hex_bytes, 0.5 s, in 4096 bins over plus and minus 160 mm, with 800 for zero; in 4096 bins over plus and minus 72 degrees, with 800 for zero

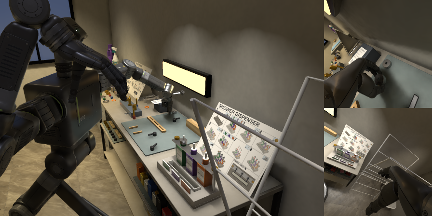R -160 187 552, 0 100 0, 97 0 24, 96, tips 15 -12 123, 21 106 124, 4 106 125, -13 107 122, -28 104 102. L 38 686 1637, 1 100 0, 5 0 -100, 28, tips 15 -25 124, 24 -67 126, 6 -68 125, -10 -40 59, -21 -40 53. Base. Camera 736, -1 37 93, 100 2 0

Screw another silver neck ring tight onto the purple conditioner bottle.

8048017FF8008008000008008008008008008008008008008008008008008008008279817607FE8007D8DAF7F884D8158057D38048007D98088017F97F27FB7F37F4800800800
